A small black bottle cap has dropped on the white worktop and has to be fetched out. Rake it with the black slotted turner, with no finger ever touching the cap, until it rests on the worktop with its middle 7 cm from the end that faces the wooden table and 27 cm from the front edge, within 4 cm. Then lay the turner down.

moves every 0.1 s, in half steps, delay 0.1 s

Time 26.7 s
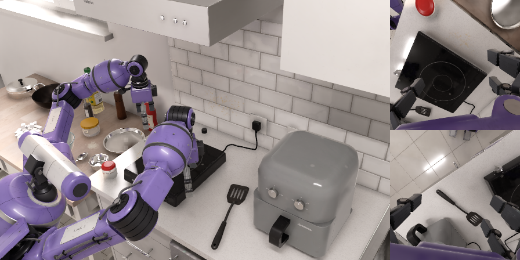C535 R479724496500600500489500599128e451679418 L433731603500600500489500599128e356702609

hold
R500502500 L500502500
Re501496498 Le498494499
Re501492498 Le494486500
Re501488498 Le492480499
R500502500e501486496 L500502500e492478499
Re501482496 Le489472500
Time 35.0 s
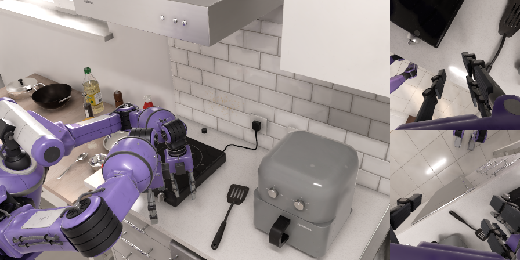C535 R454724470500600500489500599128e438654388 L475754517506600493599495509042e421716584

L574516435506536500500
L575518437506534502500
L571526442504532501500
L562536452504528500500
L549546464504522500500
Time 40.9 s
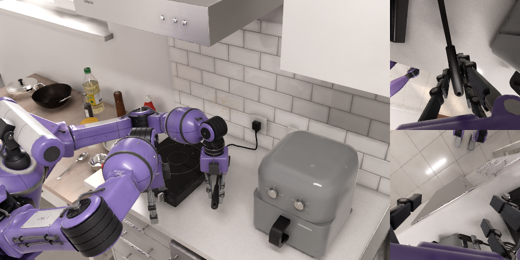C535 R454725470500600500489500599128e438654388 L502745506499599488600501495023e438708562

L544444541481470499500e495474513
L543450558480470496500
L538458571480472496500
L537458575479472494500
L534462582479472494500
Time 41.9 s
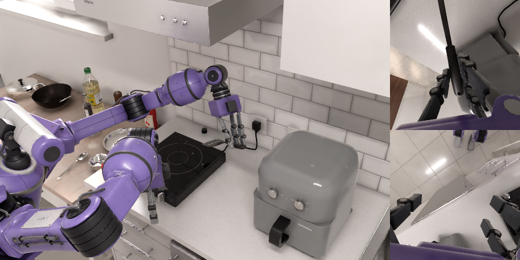C535 R454724470500600500489500599128e438654388 L521720545524586455588501548023e430699576

L508468598484474487500e458496546
L503470600484474487500
L498470601484472485500
L494474601484472485500
L488474601485472483500
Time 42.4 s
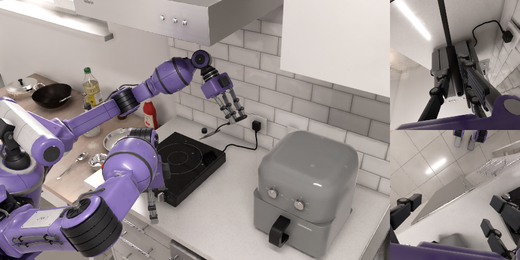C535 R454725470500600500489500599128e438654388 L522712573547573451572500569023e419700588

L484476599488472482500
L480478598488474482500
L479480595489474480500e438510542
L481486585489476480500e438512537
L482488571490482483500
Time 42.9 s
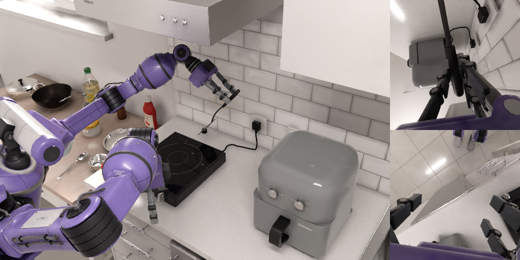C535 R454724470500600500489500599128e438654388 L518705600570557458552498585023e402703600

L489494549494488489500
L494496530497492492500
L499498513
L499500504500498500500
L500500500
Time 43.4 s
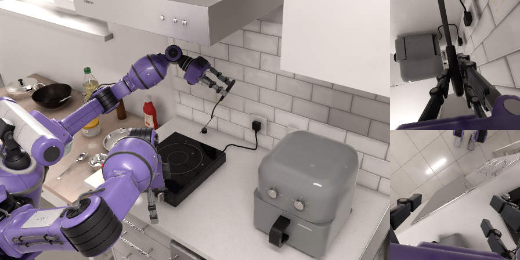C535 R454724471500600500489500599128e438654388 L515704609578549461545498589023e394706604

hold
L500500500
L496500509499498497500
L490500520497494492500
L481500536494488487500
L473500552494484483500
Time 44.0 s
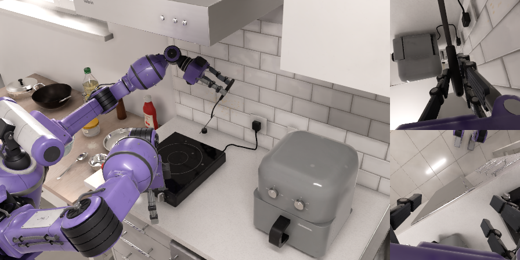C535 R454725470500600500489500599128e438654388 L514704612580547463542498591023e392707605

L465502566494480478500
L460504568493476475500
L461508566493476474500e423538514
L463510565496478473500e435548506
L470516559497482471500e458564496
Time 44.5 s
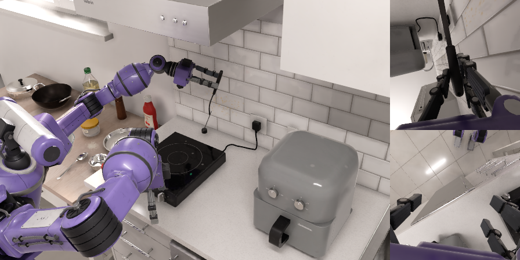C535 R454724470500600500489500599128e438654388 L505705628594526478523497597023e373715610

L477524551496484473500
L484532541498488478500
L489540528500492485500
L497540514
L499538504499498497500
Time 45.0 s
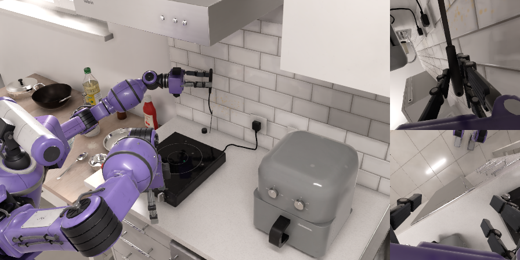C535 R454725471500600500489500599128e438654388 L499712641599504491509495599023e366733607

L495532502
L489524506
L483512510
L480506511
L477504510500498504500
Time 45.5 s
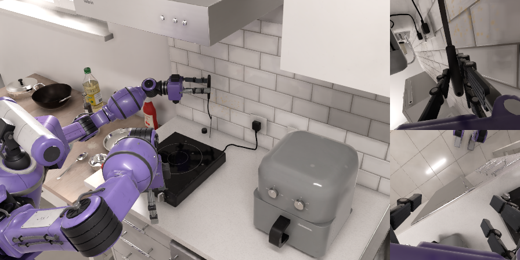C535 R454724470500600500489500599128e438654388 L496720643600503492508495600023e365739605

L475502509500498506500
L474500507500500506500
L476500506499500508500e469474513
L476500506499498513500e467464517
L477502504500500515500e473466513
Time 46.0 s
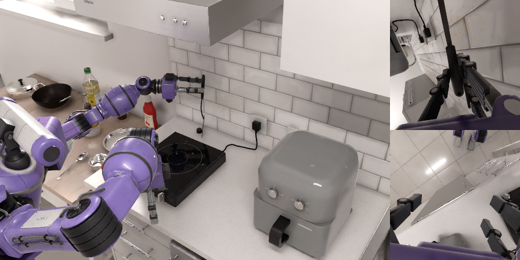C535 R454725470500600500489500599128e438654388 L490720645599508493507496600023e358736607

L477502504501500513500e476468512
L478502506499498513500e476466512
L479502509499496513500e474462511
L481504510499492513500e472460510
L481504514499484513500
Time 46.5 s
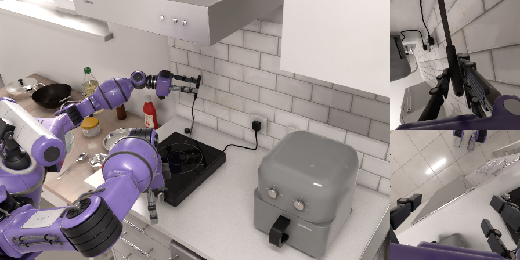C535 R454725471500600500489500599128e438654388 L483721647598521495506498600023e351726611

L484504519497476512500
L487504523498470510500
L488504523499468508500e475392507
L491504518499470508500e487406501
L490504513499474508500e496448500
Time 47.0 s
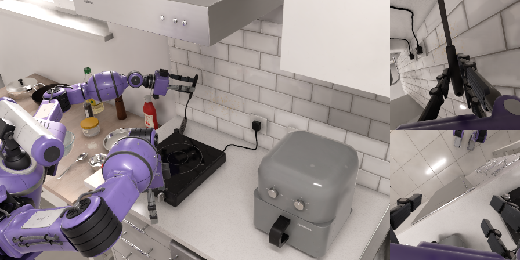C535 R454724470500600500489500599128e438654388 L479722653594531517483499598023e342705613

L489506517497474507500e499504502
L484506524494468509500e501532498
L478508528496464509500e504538500
L476504527497462507500e511528500
L474506526495462507500e513510501
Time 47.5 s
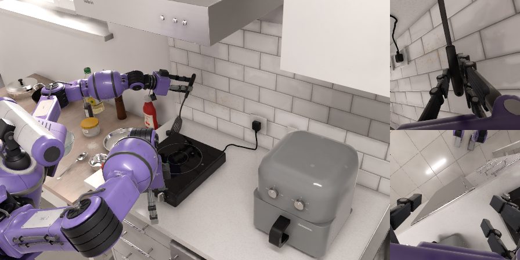C535 R454724471500600500489500599128e438654388 L475724658583539541456499590023e342704613

L473508524495462507500e513498501
L470510520494464509500e519498501
L471506514493468508500e513488501
L471512508492474510500e513484501
L472516500491482512500e506490500
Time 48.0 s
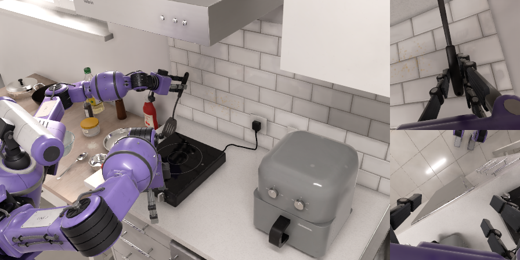C535 R454724471500600500489500599128e438654388 L467726663562546563429499570023e346704614

L476514490490488509500e500492500
L478516480488494508500
L479518477487498510500
L480518475487498510500
L480516470487500510500
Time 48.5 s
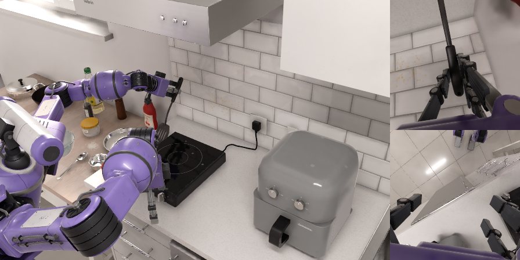C535 R454724470500600500489500599128e438654388 L461731660551558564422499563023e346703614

L475516466490500509500
L471514465493500508500
L471510465
L474504468497500503500
L482502475
